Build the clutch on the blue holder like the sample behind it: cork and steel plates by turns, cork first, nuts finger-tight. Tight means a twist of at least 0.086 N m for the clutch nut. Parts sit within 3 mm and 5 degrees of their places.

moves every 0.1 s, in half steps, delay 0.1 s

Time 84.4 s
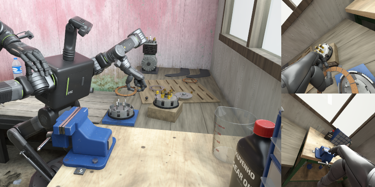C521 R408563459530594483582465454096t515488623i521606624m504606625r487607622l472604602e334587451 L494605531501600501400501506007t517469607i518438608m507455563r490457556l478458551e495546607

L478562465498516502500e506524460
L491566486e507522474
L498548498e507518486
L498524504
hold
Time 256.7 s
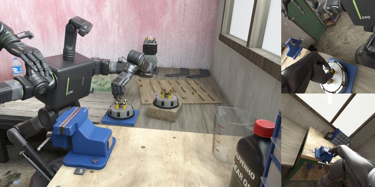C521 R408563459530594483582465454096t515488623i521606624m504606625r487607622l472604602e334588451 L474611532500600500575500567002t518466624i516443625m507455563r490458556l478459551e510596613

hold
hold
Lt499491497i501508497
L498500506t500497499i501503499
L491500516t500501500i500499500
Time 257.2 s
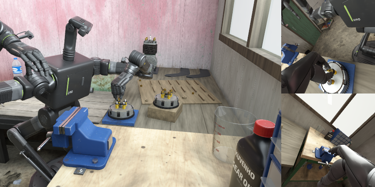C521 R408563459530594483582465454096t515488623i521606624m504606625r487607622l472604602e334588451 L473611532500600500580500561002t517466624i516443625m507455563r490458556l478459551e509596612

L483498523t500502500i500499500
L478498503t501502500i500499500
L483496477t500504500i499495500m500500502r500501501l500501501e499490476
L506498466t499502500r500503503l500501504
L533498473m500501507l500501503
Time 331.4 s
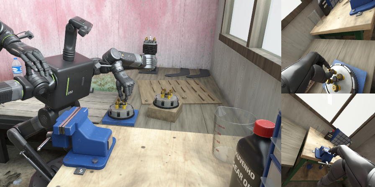C521 R408563459530594483582465454096t515488623i521606624m504606625r487607622l472604602e334587451 L481610523500600500426500567001t515464624i516441625m507455562r490457556l478458551e507581602

L500508504
hold
hold
L498500502500524500500
L498500502500550500500e508514538
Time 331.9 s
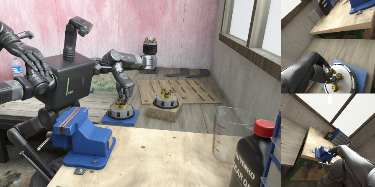C521 R408563459530594483582465454096t515488623i521606624m504606625r487607622l472604602e334587451 L481611523500600500430500571001t515464624i516441625m507455562r490457556l478458551e508582604

L500500502500578500500
L498500502500598500500
L500500502500608502500
L500500502500612502500
L498500502498612502500
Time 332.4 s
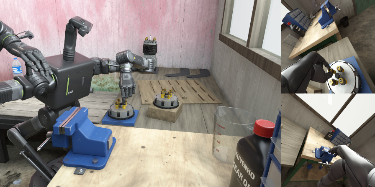C521 R408563459530594483582465454096t515488623i521606624m504606625r487607622l472604602e334588451 L481611523500600501503499600001t515464624i516441625m507455562r490457556l478458551e510591614

L498500502498612502500
L498500502498612502500
L498500500500606500500
L496498502500572500500
L496498502500532500500
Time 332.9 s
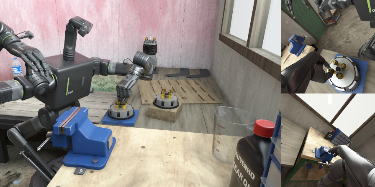C521 R408563459530594483582465454096t515488623i521606624m504606625r487607622l472604602e334588451 L481611522500600500577500564001t516465624i516442625m507455562r490457556l478458551e508597604

hold
hold
hold
Lt501494498i501505498
L496498506t501500500i500500501
L489498517t500501500i500499500
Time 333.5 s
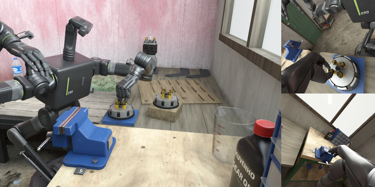C521 R408563459530594483582465454096t515488623i521606624m504606625r487607622l472604602e334587451 L481611522500600500579500561003t516466625i516441625m507455562r490457556l478458551e508597603

L481498521t500501500i500498500
L478498501t500502500i500498499
L485498475t500504500i499497500m500501503r500501502l501501502
L508498464m500500504r500502504l500501503
L533498471r500501504e497488478
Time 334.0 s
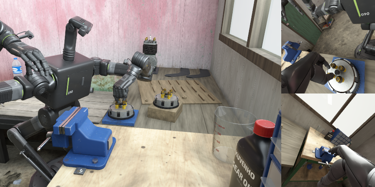C521 R408563459530594483582465454096t515488623i521606624m504606625r487607622l472604602e334587451 L478611521500600501579500561011t522473625i515438625m507455565r490458558l478459552e507597601

L544498496t492496499m500500502
L535498522t491493498m500500502r500500502l500500501
L510496546t498497499r500500502l500500502
L480498547t501500500i500499500m500500502r500502503l501502503
L459500526m499500502r500501503l501502503
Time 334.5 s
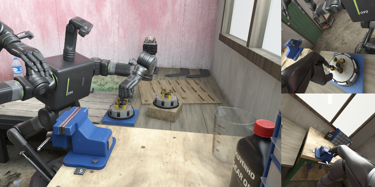C521 R408563459530594483582465454096t515488623i521606624m504606625r487607622l472604602e334588451 L483611525500600500579500561011t514469624i514430626m507455568r490459562l478459556e509597606

L456500500i501508498m499500502l501501503
L475498471i500503499m500500502r500500502
L496498456m500500502r500500501
L522498465i499496502m500500502
L541498486t495496499
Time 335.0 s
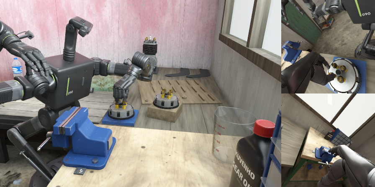C521 R408563459530594483582465454096t515488623i521606624m504606625r487607622l472604602e334588451 L479611520500600501579500561015t522476626i515437625m506455571r490460565l479461558e508597600

L539500514t492492498m500501501e503496518
L522500539t497496499m500501501
L490498546t500499500m500500502r500500501l500500501
L464498536i500501499m500500502
L456498508t501501500i501508498
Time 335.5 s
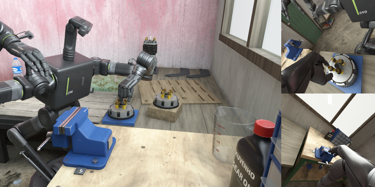C521 R408563459530594483582465454096t515488623i521606624m504606625r487607622l472604602e334587451 L481612526500600500579500561009t515469624i515433626m506456573r490460565l478461559e509597607

L465498480
L488500458t502500500i500501500
L514500459
L537498480i500497501
L544500504t492494499i500499500
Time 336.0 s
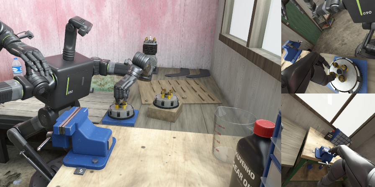C521 R408563459530594483582465454096t515488623i521606624m504606625r487607622l472604602e334588451 L481611520500600500579500561013t519475625i515437625m506456574r490460566l478461559e507596600

L527500531t494493499
L502498548t499498500e510502542
L472496539
L455498520t501501500
L462498490t501501500i501508499
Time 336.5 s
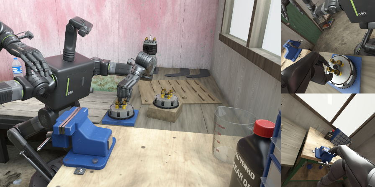C521 R408563459530594483582465454096t515488623i521606624m504606625r487607622l472604602e334588451 L481612526500600500579500561009t514469624i515434626m506456574r490460566l478461559e509597606

L478498463i500502500
L506498458
L533498469
L544500496t494495499i500498500
L535500522t494493499i500499500
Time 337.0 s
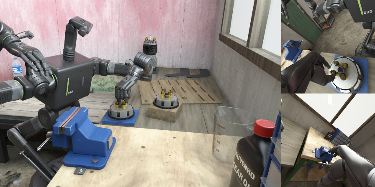C521 R408563459530594483582465454096t515488623i521606624m504606625r487607622l472604602e334588451 L482612519500600500579500561010t516472625i515438625m506456574r490460566l478461559e508596600

L508498546
L480496547t500499500e506502540
L459498526t501501500
L456498500i501507499
L475500471i500503499
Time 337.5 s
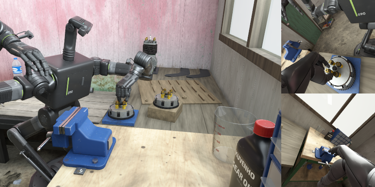C521 R408562459530594483582465454096t515488623i521606624m504606625r487607622l472604602e334587451 L479612525501600500579500561008t513470624i515438625m506456574r490460566l478461559e508597606

L496500456i500499500
L522500465i499495501
L541498486
L539500514t493492498
L522498539t497496499
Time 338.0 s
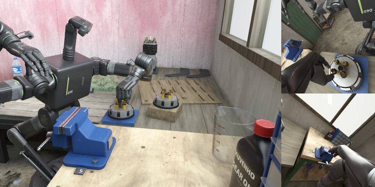C521 R408563459530594483582465454096t515488623i521606624m504606625r487607622l472604602e334588451 L483612519500600500579500561010t516471625i515437625m506456574r490460566l478461559e507596601

L490496546t499499500
L464496536
L454498508t501501500i501508498e502496500
L465498478
L490498460i500501500
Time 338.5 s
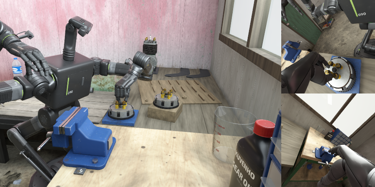C521 R408563459530594483582465454096t515488623i521606624m504606625r487607622l472604602e334588451 L478612524500600500579500561006t514470624i516441624m506456574r490460566l478461559e509597605

L514500459
L537498480t498497500
L544500502t493494499
L525498531t496494499
L500498548t499499500
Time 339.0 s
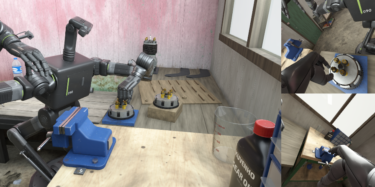C521 R408563459530594483582466454096t515488623i521606624m504606625r487607622l472604602e334588451 L484612521500600500579500561008t514469624i515437625m506456574r490460566l478461559e508597603

L474496535
L461498518t501501500
L472498505i501507499
hold
Li500501500
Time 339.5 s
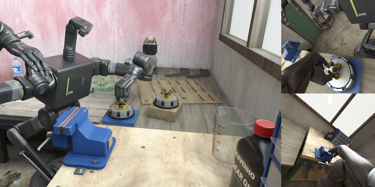C521 R408563459530594483582465454096t515488623i521606624m504606625r487607622l472604602e334588451 L479612525500600500579500561009t513471624i515438625m506456574r490460566l478461559e509598606

L496498502i500499500
Lt502499500
L494498492t503499500
L487498477t503499500
L494498466i499497500
L518498465t499500500e493488472
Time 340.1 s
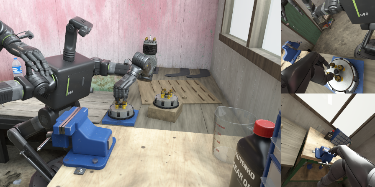C521 R408563459530594483582465454096t515488623i521606624m504606625r487607622l472604602e334588451 L477612522500600501579500561011t519472625i515437625m506456574r490460566l478461559e508597602

L537498482i500499500
L544500506t491494499
L527500531t494494499
L500498548t499498500
L472496539t501500500
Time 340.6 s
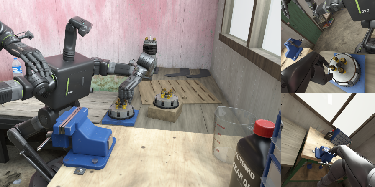C521 R408563459530594483582466454096t515488623i521606624m504606625r487607622l472604602e334588451 L484612522500600500579500561008t514469624i515435625m506456574r490460566l478461559e508597603

L455498520i501505499
L462498492t501501500i501508499
L478498465i500502500
L502498460
L527498467
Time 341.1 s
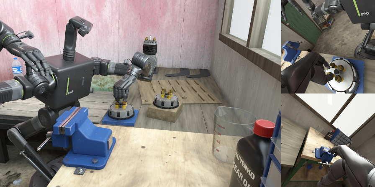C521 R408563459530594483582465454096t515488623i521606624m504606625r487607622l472604602e334588451 L478612521500600501579500561012t520474625i515438625m506456574r490460566l478461559e508597602

L540500490t494496499
L539500516t493493498e505496520
L518498539t498497499
L488496547t500499500
L463498534
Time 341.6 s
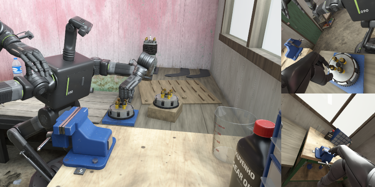C521 R408563459530594483582465454096t515488623i521606624m504606625r487607622l472604602e334587451 L483612524500600500579500561011t514469624i514430627m506456574r490460566l478461559e509597606

L454500510i501507499
L467498481i501505499
L486498459t502500500i500501499
L510498460i499495501
L535498474i499497501
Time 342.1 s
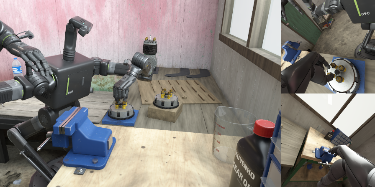C521 R408563459530594483582465454096t515488623i521606624m504606625r487607622l472604602e334588451 L478612521500600501579500561013t521475625i515438625m506456574r490460566l478461559e508597601

L542500500t493494499
L531500527t495493499
L506498544t499498500
L478496543e508502536
L459498526t501501500
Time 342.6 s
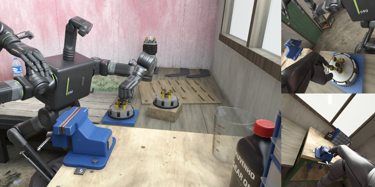C521 R408563459530594483582465454096t515488623i521606624m504606625r487607622l472604602e334587451 L483612525500600500579500561011t514469624i514431627m506456574r490460566l478461559e509598606

L458498498i501507498
L475498471
L496498458i500499500
L520500465i499495501
L541500484i500498501
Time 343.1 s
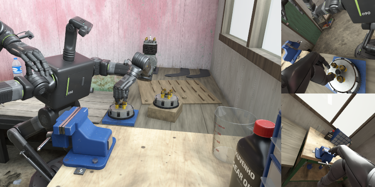C521 R408563459530594483582465454096t515488623i521606624m504606625r487607622l472604602e334588451 L478612521500600501579499561013t521475625i515438625m506456574r490460566l478461559e508597602

L540500510t493492499
L522498537
L494498546t500499500
L468498537e505502528
L457498516i501507499e500498506
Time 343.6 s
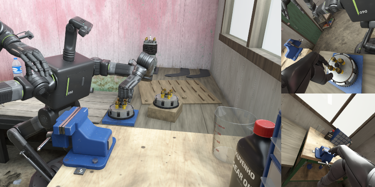C521 R408563459530594483582465454096t515488623i521606624m504606625r487607622l472604602e334587451 L482612525500600500579500561010t515469625i515432626m506456574r490460566l478461559e509598606

L463496486i500507499e497494478
L480498463i500502500e492494460
L506500458i500497501e492494460
L531498471i499496500e495494476
L544500494t494495499i500498500e500498498
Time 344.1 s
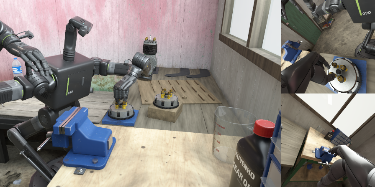C521 R408563459530594483582465454096t515488623i521606624m504606625r487607622l472604602e334588451 L480612520500600500579499561013t520475626i515438626m506456574r490460566l478461559e508596601

L533500521t493493498
L512498544t498498499
L484498543
L465498524t501501500
L470498503i501508498
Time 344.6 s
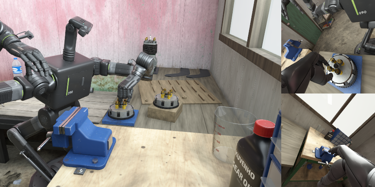C521 R408563459530594483582465454096t515488623i521606624m504606625r487607622l472604602e334587451 L481612525500600500579500561009t514469624i515434626m506456574r490460566l478461559e509597606

L493498484i500504499
L507498482i500501500
L508498490
L502498498i500499500
hold
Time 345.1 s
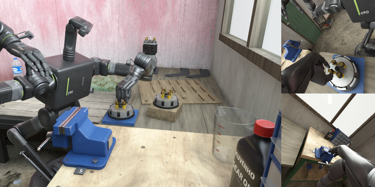C521 R408563459530594483582465454096t515488623i521606624m504606625r487607622l472604602e334588451 L481612522500600500579500561008t515470624i516437625m506456574r490460566l478461559e508597604

hold
L500500502500456500500
L500502502500412500500
L500500506500388500500e509474568
L498498504498386500500
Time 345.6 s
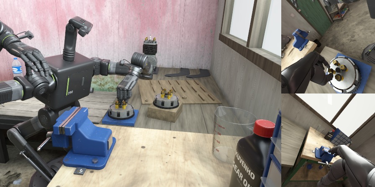C521 R408563459530594483582465454096t515488623i521606624m504606625r487607622l472604602e334588451 L481613522500600501551499586008t515470624i516437625m506456574r490460566l478461559e509597609

L498496502498386500500
L498498502498388500500
L498498502498388500500
L498498502500384500500
L498496500500382500500e482442419
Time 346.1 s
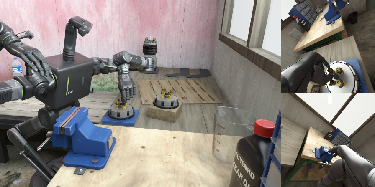C521 R408563459530594483582465454096t515488623i521606624m504606625r487607622l472604602e334588451 L481613523500600500450500586008t515470624i516437625m506456574r490460566l478461559e509584610

L498496500500384500500e470410419
L498498502500384500500e453376424
Re500498500 L500496504500386498500e435362429
L502496504500422498500e448406452
L502496502500464498500
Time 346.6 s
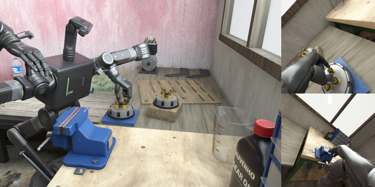C521 R407563459530594483582465454096t515488623i521606624m504606625r487607622l472604602e334587451 L481613522501600500401501514008t515470624i516437625m506456574r490460566l478461559e498559593

hold
L500498504
hold
Lt500496500i500504500
Le494490498
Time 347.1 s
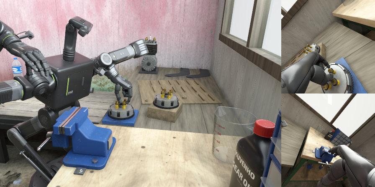C521 R408563459530594483582465454096t515488623i521606624m504606625r487607622l472604602e334587451 L481613523501600500401501511007t515469624i516437625m506456574r490460566l478461559e497558592

L498498502500504502500i500504500e492484502
L500498502500510502500t500497500i500505500e494482510
L500498502500518500500t500497500i500501500
L500498504498530500500t501496499i501505498
L498498504498544500500t502482493i503519492m500500498r500500498l501500498e516506537
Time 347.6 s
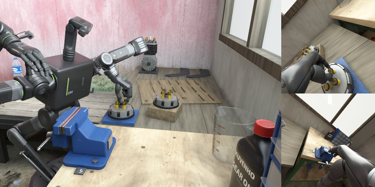C521 R408563459530594483582465454096t515488623i521606624m504606625r487607622l472604602e334587451 L481613522500600500403500522002t515466624i516440626m506456574r490460566l478461559e497555596

L500498504500554500500t504469485i507532483m500500497r500500497
L500498504500558500500t504465482i508535480m500500497l501500497e524526547
L500498502500558500500i507535480m500500497r500500497
L500496502498554500500t503466482i508535480m500500497r500500497l500500498
L500496502498548500500m500500497r500500497l500500498
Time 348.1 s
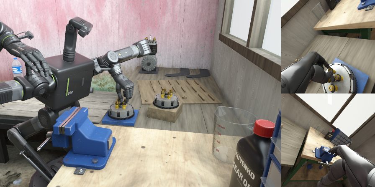C521 R408563459530594483582465454096t515488623i521606624m504606625r487607622l472604602e334588451 L481613523500600500423500564000t517464624i516442625m506456569r490460561l479460556e503561607

L500496502498544500500m500500497r500500497l500500498
L500498502500540500500
L500498502500540500500m500500497r500499497l500499498
L500498502500540502500
L500496502500536502500
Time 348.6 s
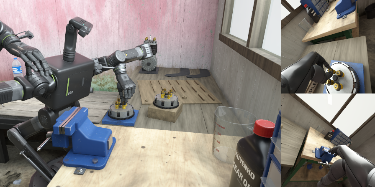C521 R408563459530594483582465454096t515488623i521606624m504606625r487607622l472604602e334588451 L481613523500600500451500587000t517464624i516442625m507455565r491459557l479460553e506567615

L500496502500526500500t502466482m500500497r499499499l500499498
L500496502498518500500
L500498502498514500500
L500498502500514500500t501466482r500498499
L500496502500514500500e500502506
